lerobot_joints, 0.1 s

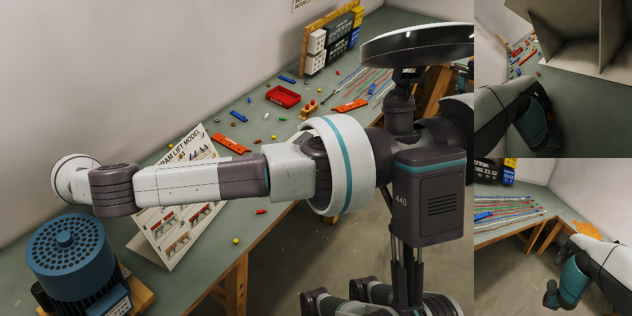R joints 121 89 -104 93 -121 54 -123, 658 -745 152, 0 1 -100, 77 -64 0, 23, tips 25 28 133, 25 89 135, 8 54 93. L joints 104 84 -110 64 145 -68 -112, 507 756 0, 0 0 -100, -34 94 0, 18, tips 24 -31 134, 25 -85 135, 8 -54 93. Torso joints 428. Base. Camera -513 568 1085, 72 -19 -67, -25 -97 0
{"right_j1.pos": 121.0, "right_j2.pos": 88.7, "right_j3.pos": -104.4, "right_j4.pos": 93.2, "right_j5.pos": -121.1, "right_j6.pos": 54.1, "right_j7.pos": -122.8, "right_grip.pos": 19, "right_thumb_x.pos": 24.6, "right_thumb_y.pos": 28.2, "right_thumb_z.pos": 133.1, "right_index_x.pos": 25.2, "right_index_y.pos": 88.7, "right_index_z.pos": 135.2, "right_middle_x.pos": 8.5, "right_middle_y.pos": 54.2, "right_middle_z.pos": 93.1, "left_j1.pos": 104.1, "left_j2.pos": 84.5, "left_j3.pos": -109.6, "left_j4.pos": 64.4, "left_j5.pos": 144.9, "left_j6.pos": -68.3, "left_j7.pos": -112.1, "left_grip.pos": 15, "left_thumb_x.pos": 23.8, "left_thumb_y.pos": -31.2, "left_thumb_z.pos": 133.6, "left_index_x.pos": 25.4, "left_index_y.pos": -85.4, "left_index_z.pos": 134.9, "left_middle_x.pos": 8.3, "left_middle_y.pos": -54.5, "left_middle_z.pos": 92.7, "t1.pos": 428.0, "forward.pos": 0.0, "left.pos": 0.0, "turn_left.pos": 0.0}

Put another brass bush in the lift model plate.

{"right_j1.pos": 121.0, "right_j2.pos": 88.7, "right_j3.pos": -104.4, "right_j4.pos": 93.3, "right_j5.pos": -121.2, "right_j6.pos": 54.2, "right_j7.pos": -122.8, "right_grip.pos": 19, "right_thumb_x.pos": 24.6, "right_thumb_y.pos": 28.0, "right_thumb_z.pos": 133.1, "right_index_x.pos": 25.2, "right_index_y.pos": 88.8, "right_index_z.pos": 135.2, "right_middle_x.pos": 8.5, "right_middle_y.pos": 54.2, "right_middle_z.pos": 93.2, "left_j1.pos": 103.8, "left_j2.pos": 84.3, "left_j3.pos": -109.7, "left_j4.pos": 64.1, "left_j5.pos": 145.2, "left_j6.pos": -68.1, "left_j7.pos": -112.4, "left_grip.pos": 15, "left_thumb_x.pos": 23.8, "left_thumb_y.pos": -31.1, "left_thumb_z.pos": 133.6, "left_index_x.pos": 25.5, "left_index_y.pos": -84.8, "left_index_z.pos": 134.7, "left_middle_x.pos": 8.3, "left_middle_y.pos": -54.4, "left_middle_z.pos": 93.4, "t1.pos": 428.0, "forward.pos": -0.1, "left.pos": -0.1, "turn_left.pos": 0.0}
